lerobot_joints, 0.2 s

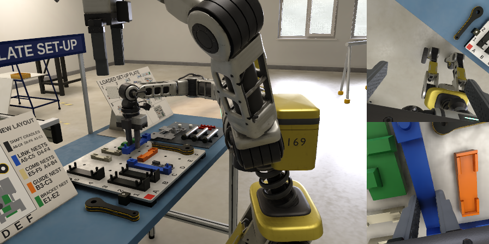R joints 76 63 -74 103 -95 95 -29, 434 -310 926, 0 0 -100, -93 37 0, 23. L joints -14 147 52 80 -34 114 -143, 334 226 1313, 0 0 -100, 0 -100 0, 110. Torso joints 388. Base. Camera 150 864 1403, 7 -95 -31, -100 -6 -4
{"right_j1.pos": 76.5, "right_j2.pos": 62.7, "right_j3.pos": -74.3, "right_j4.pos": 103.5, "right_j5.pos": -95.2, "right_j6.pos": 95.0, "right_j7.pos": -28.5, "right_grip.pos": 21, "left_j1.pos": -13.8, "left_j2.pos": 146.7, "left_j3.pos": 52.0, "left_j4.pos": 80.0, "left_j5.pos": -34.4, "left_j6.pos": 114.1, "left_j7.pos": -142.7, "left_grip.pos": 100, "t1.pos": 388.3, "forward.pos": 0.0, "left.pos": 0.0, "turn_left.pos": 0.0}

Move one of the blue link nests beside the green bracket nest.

{"right_j1.pos": 75.4, "right_j2.pos": 63.4, "right_j3.pos": -74.6, "right_j4.pos": 103.8, "right_j5.pos": -95.8, "right_j6.pos": 93.8, "right_j7.pos": -26.9, "right_grip.pos": 13, "left_j1.pos": -13.8, "left_j2.pos": 146.7, "left_j3.pos": 52.0, "left_j4.pos": 80.0, "left_j5.pos": -34.4, "left_j6.pos": 114.1, "left_j7.pos": -142.7, "left_grip.pos": 100, "t1.pos": 388.3, "forward.pos": 0.0, "left.pos": 0.0, "turn_left.pos": 0.0}
